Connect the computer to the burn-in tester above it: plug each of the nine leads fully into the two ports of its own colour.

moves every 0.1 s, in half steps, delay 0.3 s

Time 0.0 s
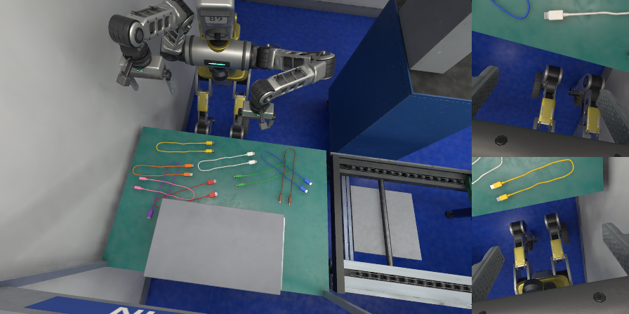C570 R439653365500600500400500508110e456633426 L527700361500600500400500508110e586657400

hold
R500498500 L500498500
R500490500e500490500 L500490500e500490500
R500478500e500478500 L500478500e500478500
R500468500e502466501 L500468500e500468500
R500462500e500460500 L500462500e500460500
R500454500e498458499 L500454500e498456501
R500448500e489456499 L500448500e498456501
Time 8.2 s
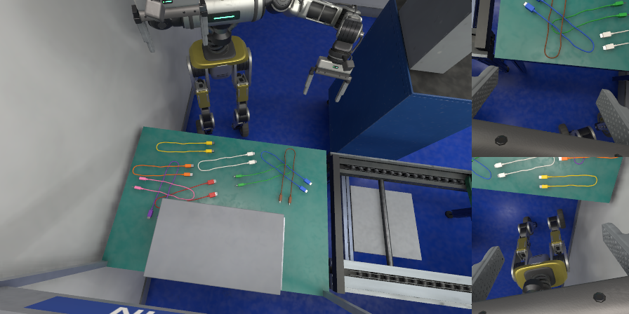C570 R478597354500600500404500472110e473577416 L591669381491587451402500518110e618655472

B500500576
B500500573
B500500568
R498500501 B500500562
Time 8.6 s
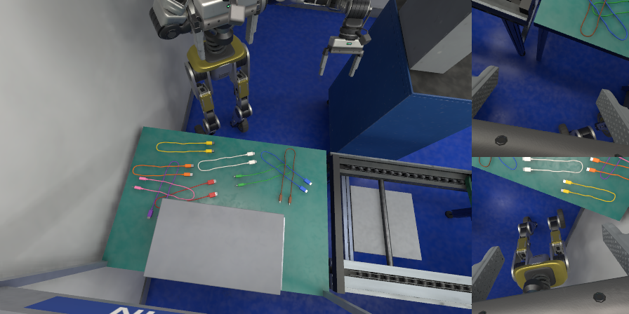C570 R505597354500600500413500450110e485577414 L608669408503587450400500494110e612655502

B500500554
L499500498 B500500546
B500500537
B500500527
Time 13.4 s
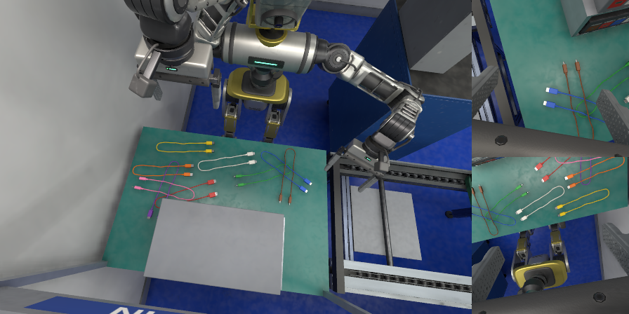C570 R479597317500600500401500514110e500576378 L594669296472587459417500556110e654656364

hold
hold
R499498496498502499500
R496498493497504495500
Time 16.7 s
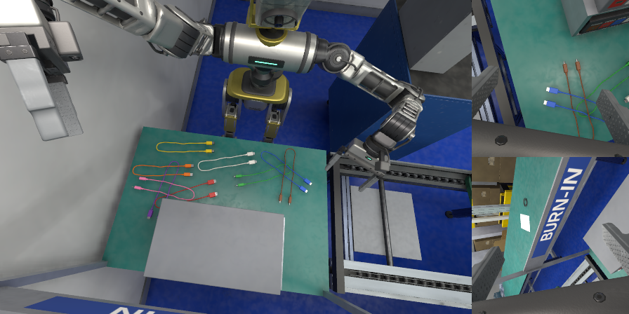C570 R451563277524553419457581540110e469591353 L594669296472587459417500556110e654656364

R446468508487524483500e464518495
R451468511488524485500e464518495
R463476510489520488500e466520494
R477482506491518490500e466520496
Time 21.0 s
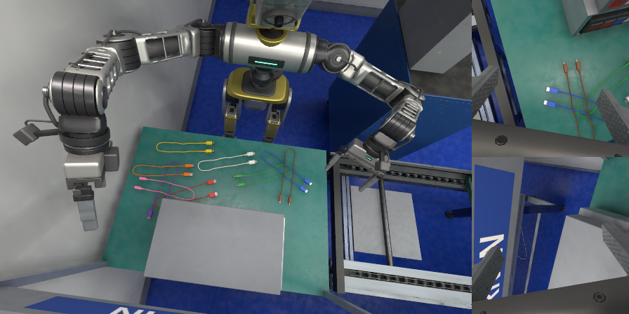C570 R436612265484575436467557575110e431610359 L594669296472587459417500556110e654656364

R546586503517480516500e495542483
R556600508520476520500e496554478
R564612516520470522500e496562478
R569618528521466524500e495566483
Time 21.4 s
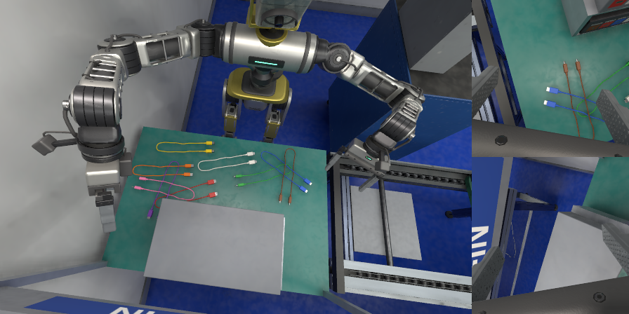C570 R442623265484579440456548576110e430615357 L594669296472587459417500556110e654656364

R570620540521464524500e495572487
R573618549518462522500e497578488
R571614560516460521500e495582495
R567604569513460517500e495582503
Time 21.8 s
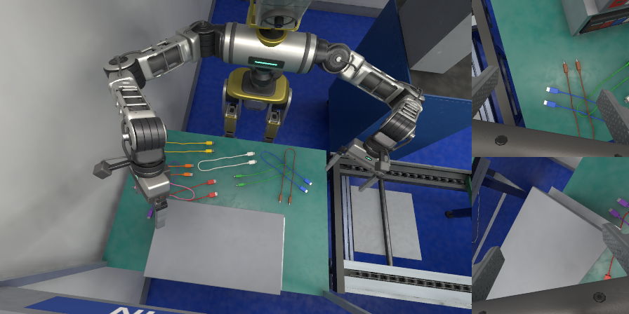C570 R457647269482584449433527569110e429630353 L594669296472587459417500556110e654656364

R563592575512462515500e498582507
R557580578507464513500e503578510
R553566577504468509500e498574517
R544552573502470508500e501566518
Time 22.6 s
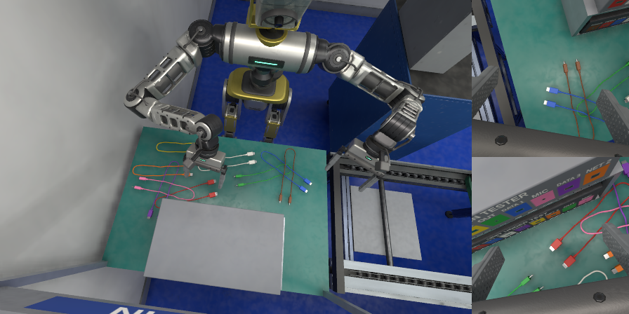C570 R482684299489587452403502525110e428662357 L594669296472587459417500556110e654656364

R511510526500492500500e501520510
R505504513500496500500
R501502504
hold
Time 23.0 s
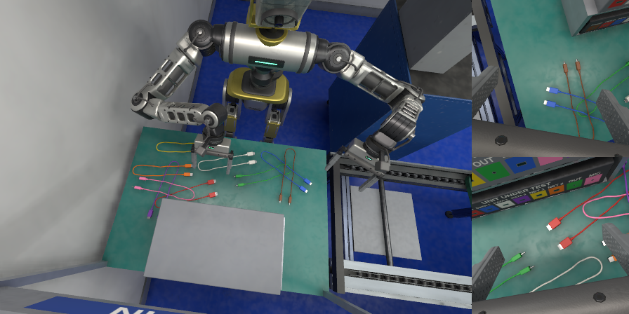C570 R487689309493587451401500514110e428669361 L594669296472587459417500556110e654656364

hold
hold
L488520503500496500493
L476542504500492500481
L464562503500488500500
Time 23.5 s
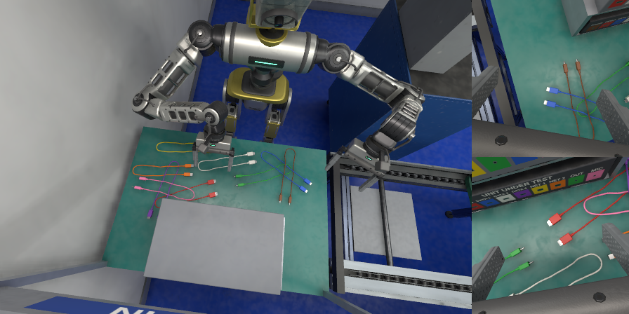C570 R487689310493587451401500513110e428669361 L594669296472587459417500556110e654656364

L456574505500484500487
L450582507500484500500
L450584507500484500488
L450584507500484500500
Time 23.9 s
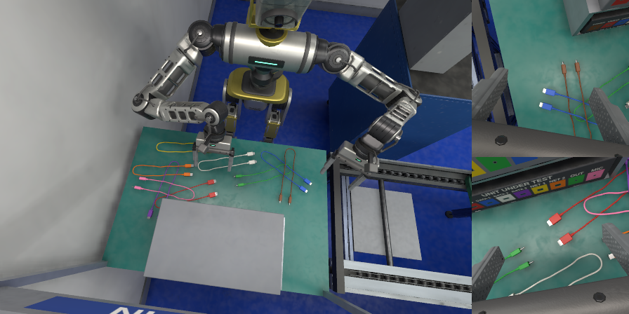C570 R487689310493587451401500513110e428669361 L589679296475587457414500550079e652661363

L450584507500484500487
L452584504500482500500
L452586504500482500488
L453586504500484500500
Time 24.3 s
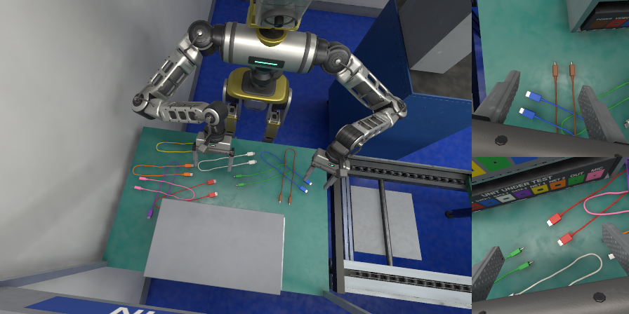C570 R487689310493587451401500513110e428669361 L578698298481587454408500539054e645673360

L455584501500484500489
L458582498500484500500
L466576494500486500500
L477558491498492501500
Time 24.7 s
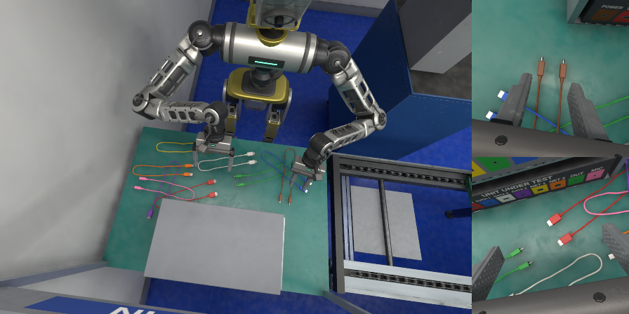C570 R487689310493587451401500513110e428669361 L567716299487587452404500527030e635686359

L487540491500496500500
L496520493500498500500
L499506496500500500497
L502500499500500500497
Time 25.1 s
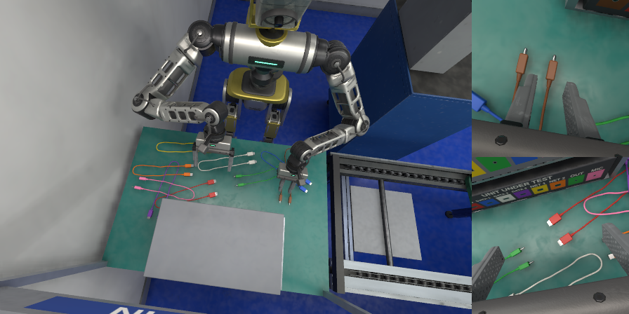C570 R487689310493587451401500513110e428669361 L561731297491587451402500519030e627693360

hold
L500498500
hold
hold
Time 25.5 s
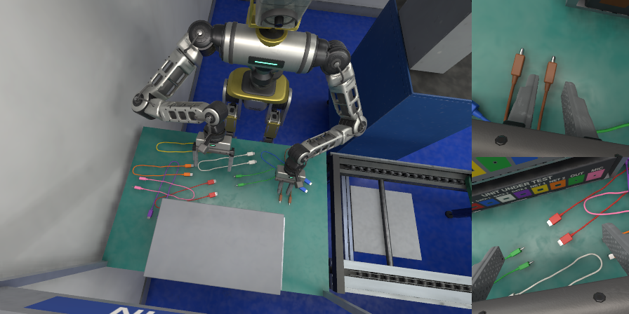C570 R487689310493587451401500513110e428669361 L561733297491587451402500518027e627694360

L498512492
L496524485499502498500
L497528482499502496500
L497526482
L496522486
L497516490
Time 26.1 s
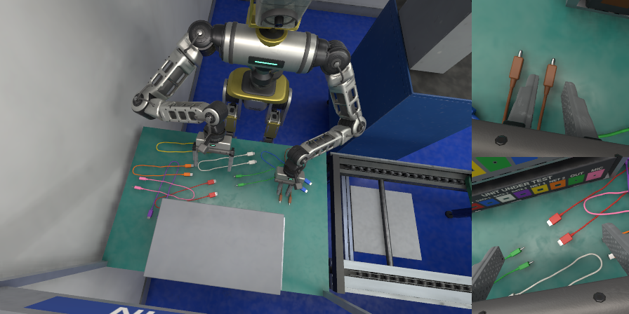C570 R487689310493587451401500513110e428669361 L560736294492587451402501519027e625695359

L499508496
hold
hold
L500500500501502498473
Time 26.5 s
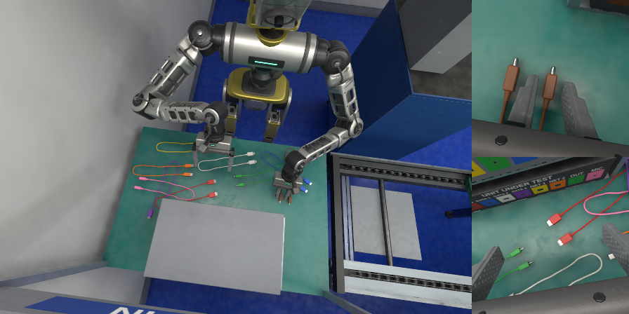C570 R487689310493587451401500513110e428669361 L560740292492587451402502519027e624695359

hold
L500500500500500500500
hold
hold
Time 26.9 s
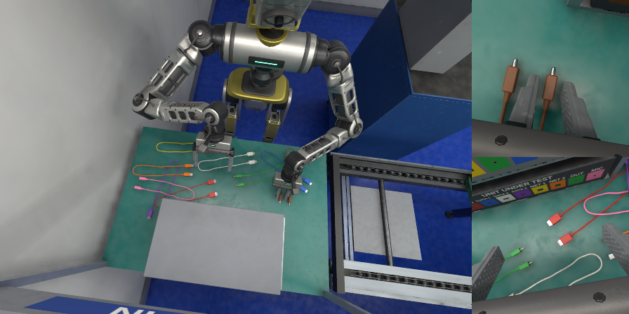C570 R487689310493587451401500513110e428669361 L560740292493587451402503520011e624695359

hold
L500484500
L498464499
L483444492500498500500
L468436488501496502500
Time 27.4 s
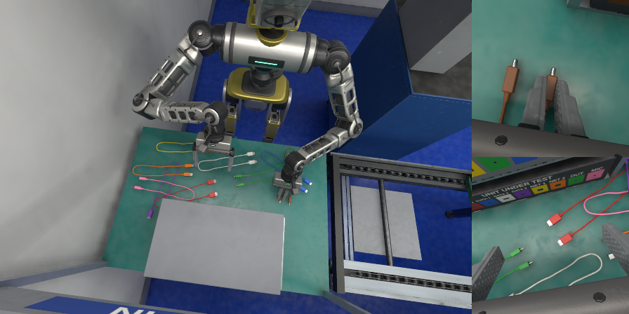C570 R487689310493587451401500513110e428669361 L560740292493587451402502519011e624695359

L446448477499494502500
L432472468499492502500e432500453
L434500461501492502500
R500500500 L448518460501494502500
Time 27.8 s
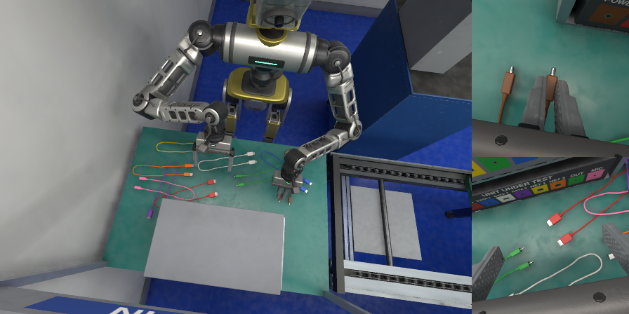C570 R487689310493587451401500513110e428669361 L555728290493587451402501517011e617695352

L471526468
L488524478
L497516490
hold
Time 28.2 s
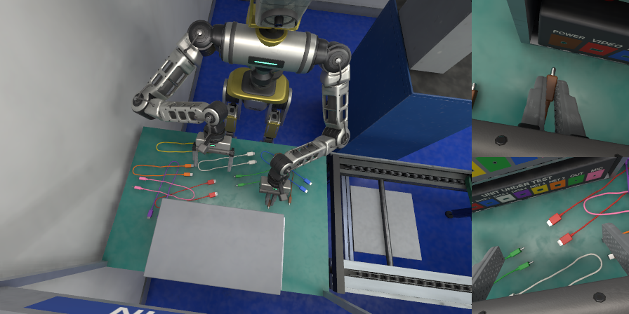C570 R487689310493587451401500513110e428669361 L542729282494587451401500512011e605695346

hold
hold
L499500490500498500500
L499498480
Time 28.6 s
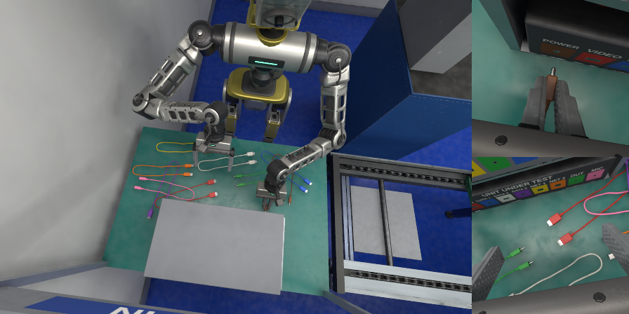C570 R487689310493587451401500513110e428669361 L541731280494587451401500512011e604695346

L498498478500498500500
L499498482
L498500486
L498500486
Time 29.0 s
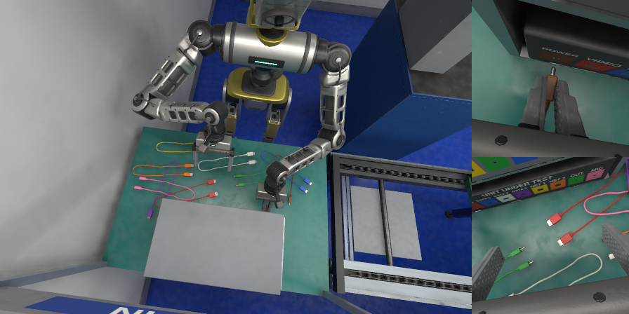C570 R487689310493587451401500513110e428669361 L541731277495587451401500511011e603694345

L497500482
L498498476
L499500471
L498500469
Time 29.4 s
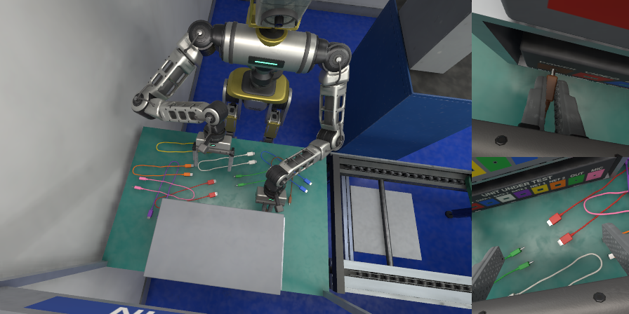C570 R487689310493587451401500513110e428669361 L541731274495587451401500511011e601694343

hold
hold
L500500485
L501500496
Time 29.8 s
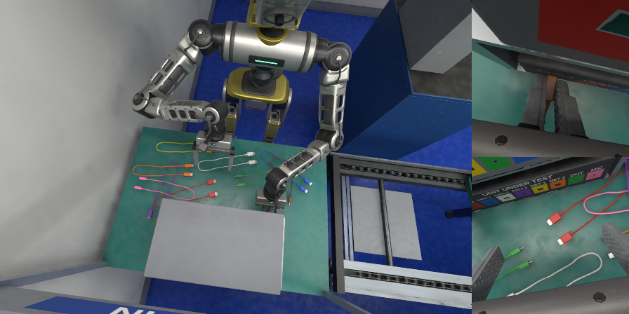C570 R487689311493587450401500513110e428669361 L541731273495588453401500511011e600693342

L502500501
L501500504
L501498504
hold
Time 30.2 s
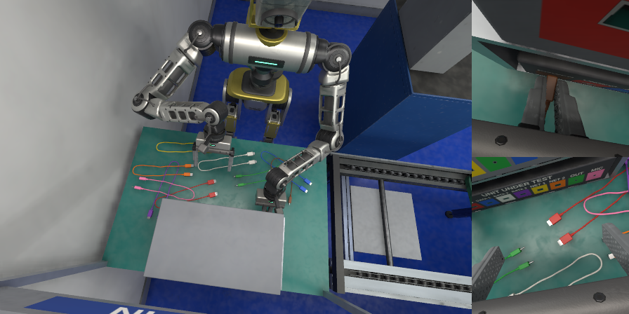C570 R487689310493587451401500513110e428669361 L541731273494587451401500511011e601693343

hold
L501498504500500500511
hold
hold
hold
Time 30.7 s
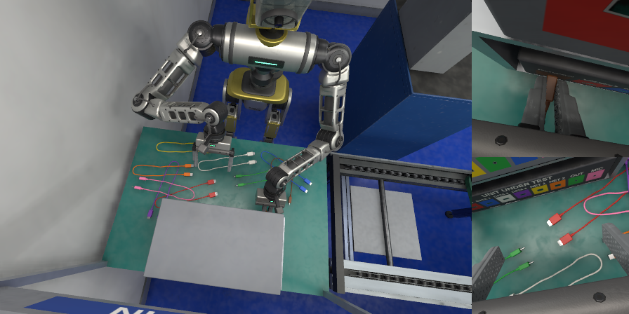C570 R487689310493587451401500513110e428669361 L541732273494587450401500511011e601694343

R505506503500492500495 L504490507
R517516508500478500500 L507468519
R526526514500464500490 L516448531504514499500
R533536516500452500500 L531436540508536498500
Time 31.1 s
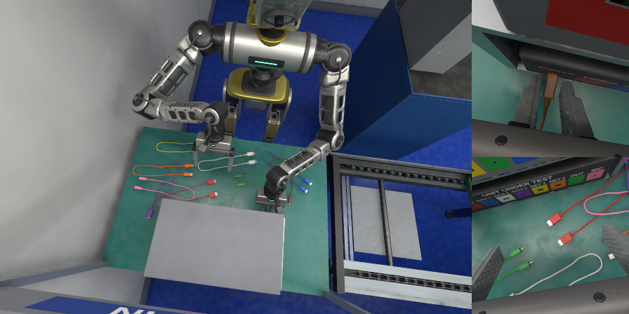C570 R488690310495587450401500511106e428669361 L541730274494587450401500511022e602694344

R540542521500444500491 L550432541510552497500e587462502
R543542522500442500500 L564434539510560497500
R541542522500442500491 L572440537509562496500
R539544523500444500500 L575444536509560494500
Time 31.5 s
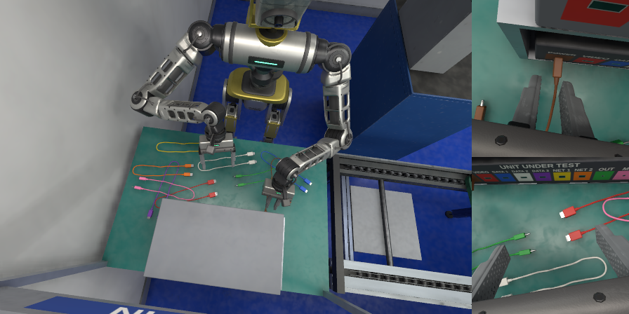C570 R495697314511587451403500478087e425671366 L548718282485589456406500533022e614689344

R539542525500444500491 L577446536509560494500
R539542525500442500500 L579448535509560494500
R539542525500442500492 L572454529507552494500
R539544525500442500500 L555464521505540495500
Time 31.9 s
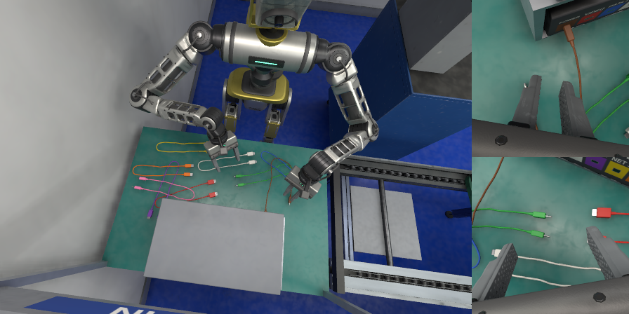C570 R503706319530587460421500439069e423674370 L564705290472592472429501571022e632678348

R538544525500442500491 L535478514503524495500
R536544526500442500500 L514492507501510498500
R536542526500442500491
R535542524500442500500
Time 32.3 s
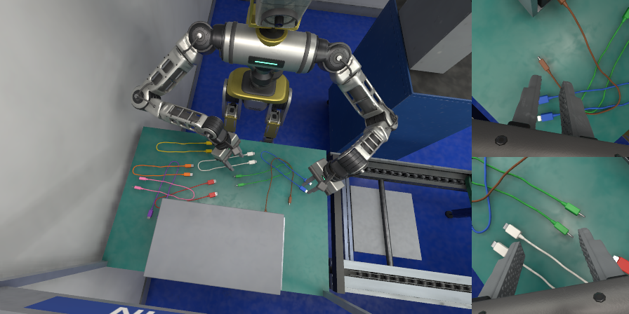C570 R512716324544587477454500411052e424675370 L576697295469594484454500589022e641670351

R535542524500442500492
R533542523500444500500
R527540518500456500500
R519534511500474500500
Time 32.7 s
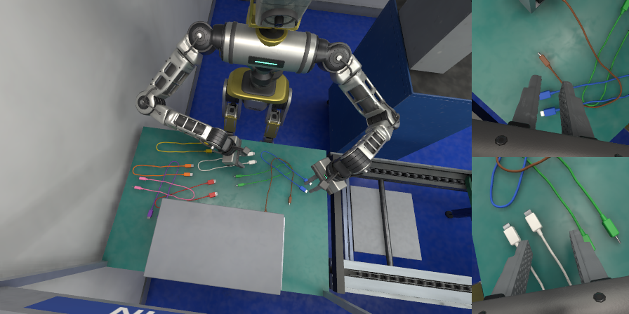C570 R520725330550587498496500400035e429678366 L576697295470594484455500589022e641670351

R512524507500488500500
hold
R502502499500500500497
R500500500500500500497
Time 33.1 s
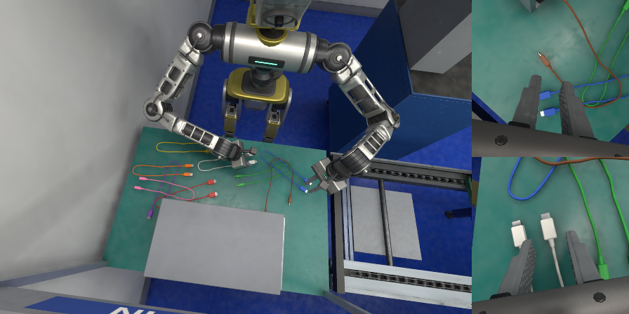C570 R524732332549587509518500402035e435681363 L576697295470594484454500589022e641670351

hold
hold
hold
R507512502
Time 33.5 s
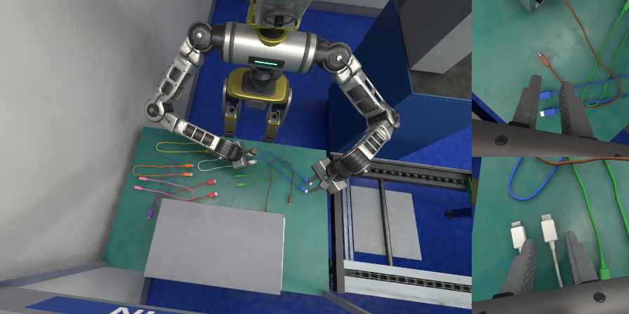C570 R525733333549587509519500402032e435681363 L576697295470594484454500589022e641670351

R513524503
R516528504
R514526505
R511522503
R509516502
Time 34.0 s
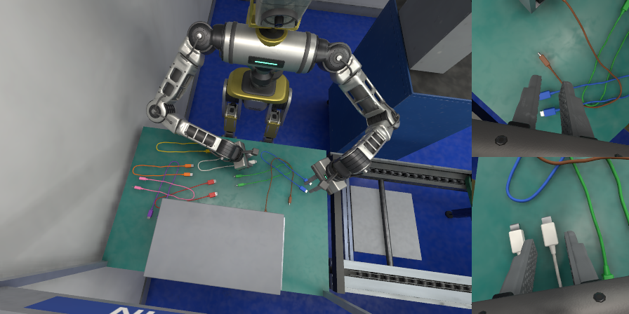C570 R527737333549587509519500402032e437683363 L576697295470594484454500589022e641670351

R504508501
hold
hold
R500500500499500498468
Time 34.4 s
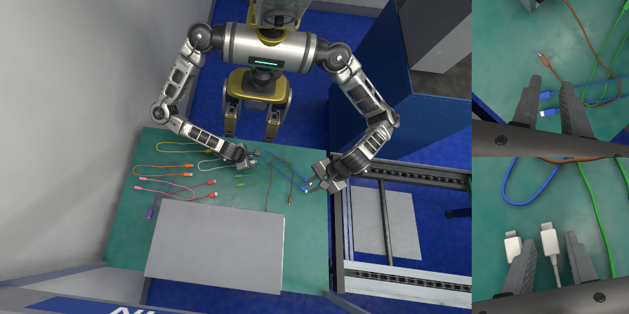C570 R529740334549587509518500402032e439685363 L576697295470594484454500589022e641670351

hold
hold
hold
hold
hold
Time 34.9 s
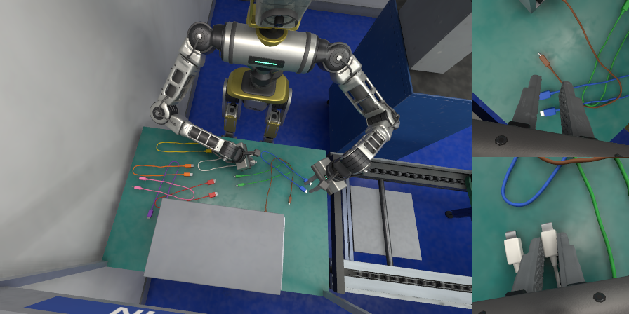C570 R529740334550586509519500402016e439685363 L576697295470594484454500589022e641670351

R499478498
R498456492500502500500
R495446481498520501500e485476489
R492450471500540500500
R488456462500552500500
R486460454500556500500
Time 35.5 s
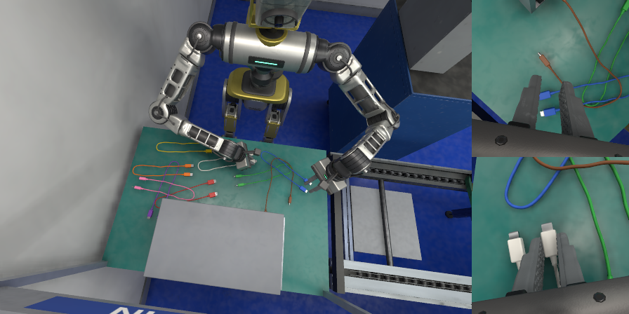C570 R528734332550586508516499401016e437682362 L576697295470594484454500589022e641670351

R485466448500556500500
R482470447500556500500
R482474445500556500500
R482476445500554500500
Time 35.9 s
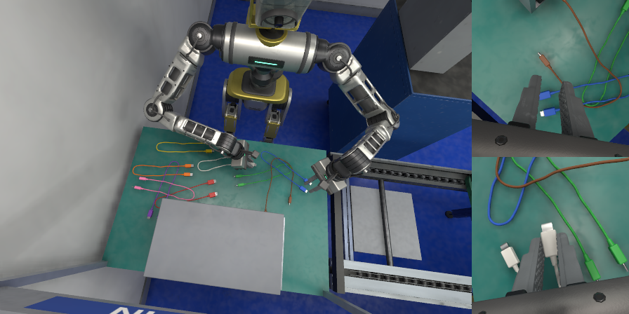C570 R526725324549586488478499403016e434680363 L576697295470594484454500589022e641670351

R479480441500554500500
R477486442500556500500
R476492440500556500500
R477498442500556500500
